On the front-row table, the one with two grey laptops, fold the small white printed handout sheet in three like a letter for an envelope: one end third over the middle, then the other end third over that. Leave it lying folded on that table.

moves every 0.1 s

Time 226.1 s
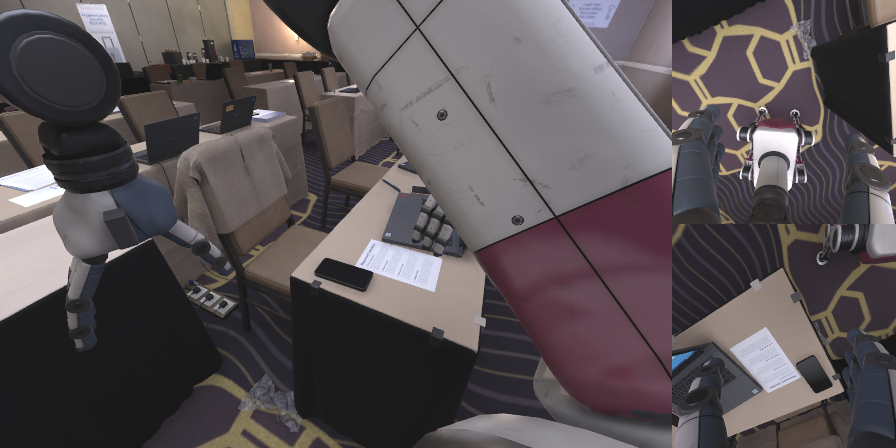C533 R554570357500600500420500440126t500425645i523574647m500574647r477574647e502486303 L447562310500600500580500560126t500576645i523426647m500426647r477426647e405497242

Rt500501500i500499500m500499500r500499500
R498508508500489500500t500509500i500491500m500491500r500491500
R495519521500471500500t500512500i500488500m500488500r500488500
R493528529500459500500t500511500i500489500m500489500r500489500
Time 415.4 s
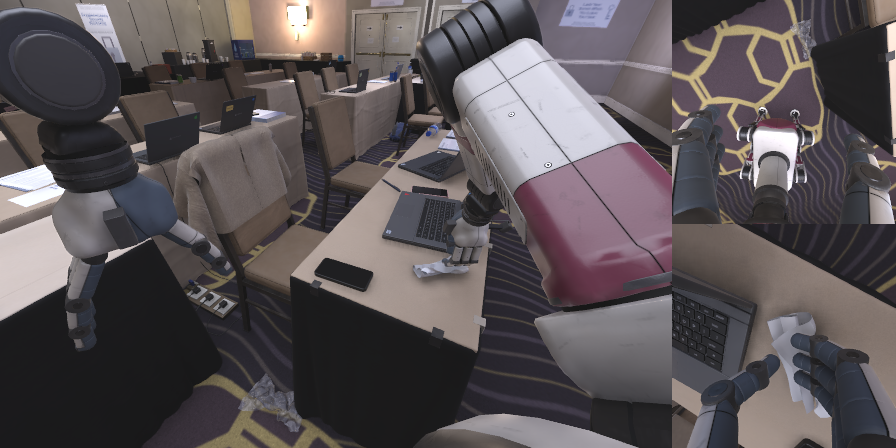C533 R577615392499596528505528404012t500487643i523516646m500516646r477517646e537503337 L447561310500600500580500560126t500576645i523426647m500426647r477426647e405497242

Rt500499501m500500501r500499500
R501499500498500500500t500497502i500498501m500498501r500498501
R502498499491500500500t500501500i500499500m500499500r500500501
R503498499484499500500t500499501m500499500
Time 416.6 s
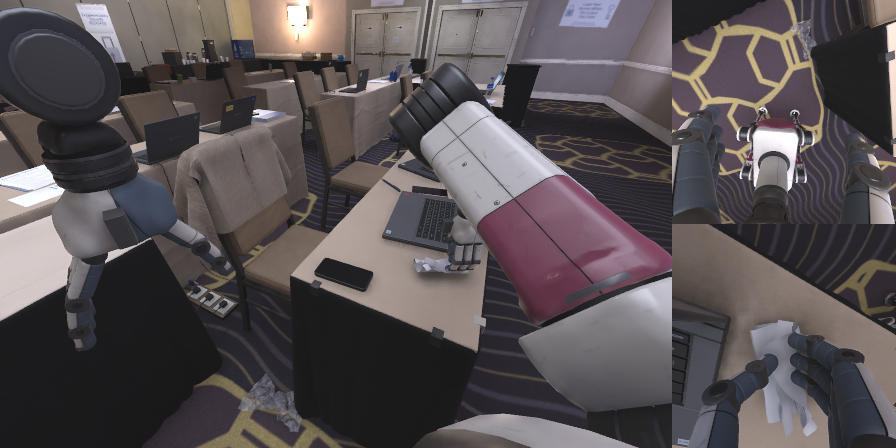C533 R579621390500600499507499400012t500484645i523513646m500514646r477514647e533520343 L447561310500600500580500560126t500576645i523426647m500426647r477426647e405497242

R500511498512500501500
R500511497514500501500i500502501
Ri500503501
hold
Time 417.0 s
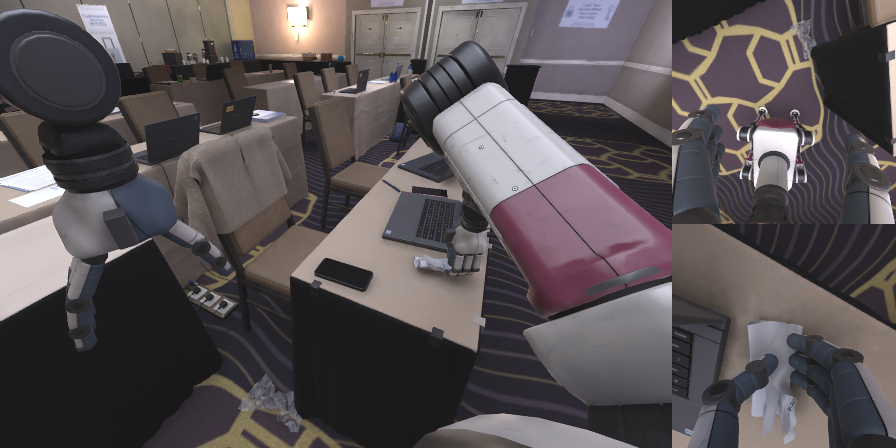C532 R579624390499599513507513401011t500485645i523512646m500512646r477513646e535514342 L447561310500600500580500560126t500576645i523426647m500426647r477426647e405497243

R499504500i500503501m500502501r500501500
Ri500503501
Ri500504501m500503502r500502501
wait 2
R499493500502500501500r500503502
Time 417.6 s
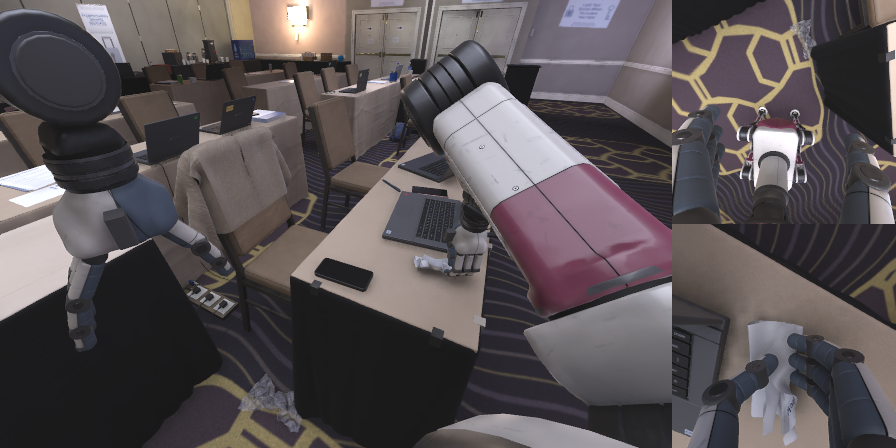C533 R579624389499599513507513401010t500485645i523513646m500513646r477513646e535514342 L447561310500600500580500560126t500576645i523426647m500426647r477426647e405497242

R499482500503500501500i500504502m500504502
R498474500503502500500i500502501m500503501r500501501
R497473500502504500500i500499500m500500499r500499500
R491478502501507500500i500498499r500499499e487488491
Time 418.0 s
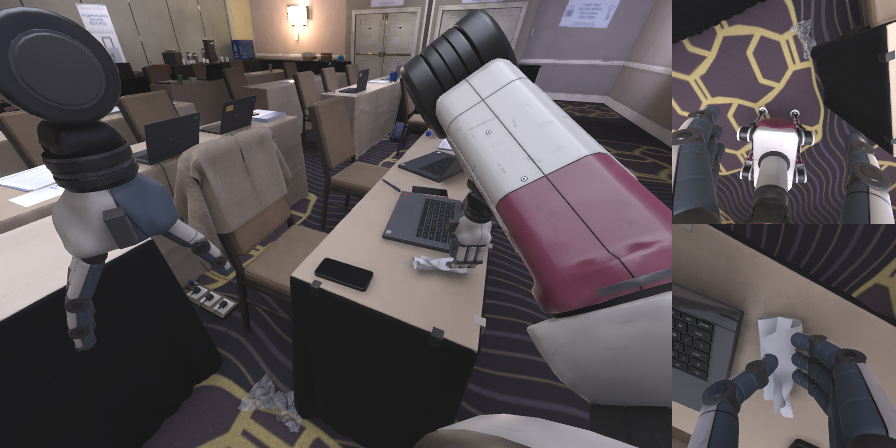C533 R578615389499599517504517402014t500485645i523516648m500516648r477515648e533507338 L447561310500600500580500560126t500576645i523426647m500426647r477426647e405497242

R486483505500508500500i500498499m500498499e483493492
R481489507499508500500e480500494
R477495509499508500500t500498500i500501500m500501500r500501500
R476499509500507500500i500501500
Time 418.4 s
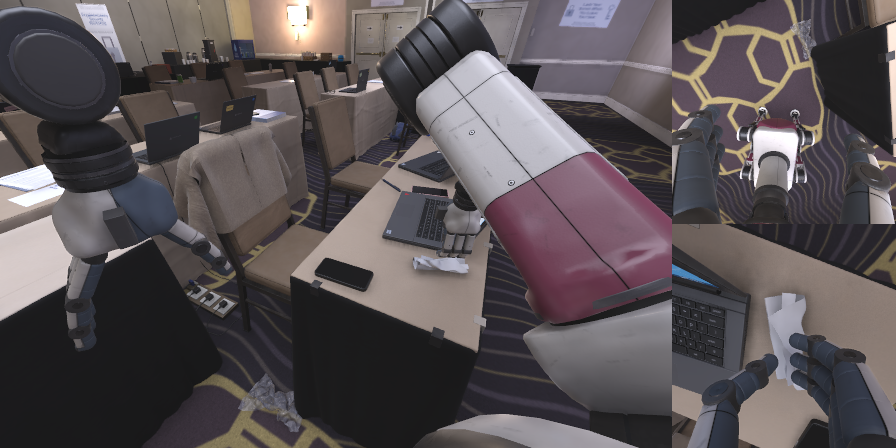C533 R571609392501599517492517402012t500484645i523515647m500514647r477514647e525506335 L447561310500600500580500560126t500576645i523426647m500426647r477426647e405497242

R477500507500507500500
R485500504r500501500
hold
R500500500
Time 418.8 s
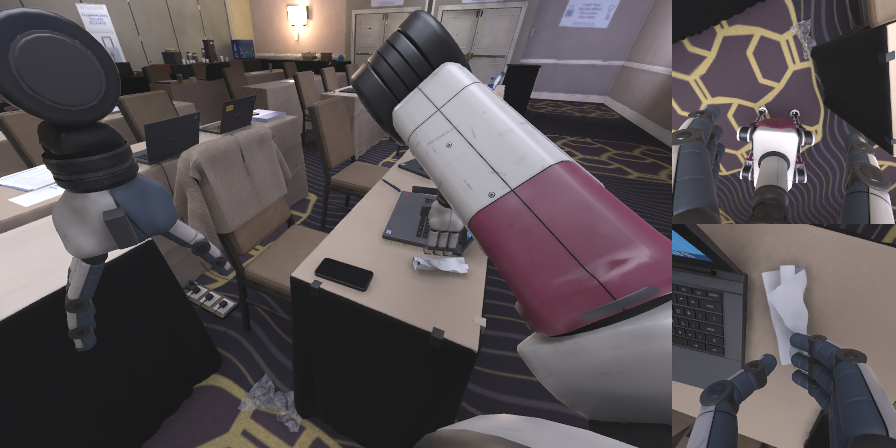C533 R565609394502599516486517402015t500483645i523515647m500515647r477515647e520508334 L447561310500600500580500560126t500576645i523426647m500426647r477426647e405497242

hold
hold
R499505501500499500500
R498510501500498500500
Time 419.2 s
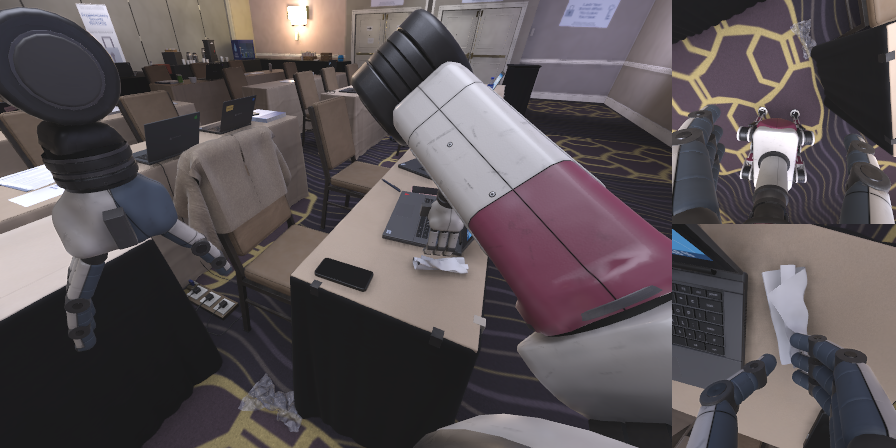C533 R564610394502599517487517402015t500483645i523515647m500515647r477515647e520509334 L447561310500600500580500560126t500576645i523426647m500426647r477426647e405497242

R498512501500498500500
R498512501500498500500
R498512502500498500500
R498512502t500501500i500499500m500499500r500499500
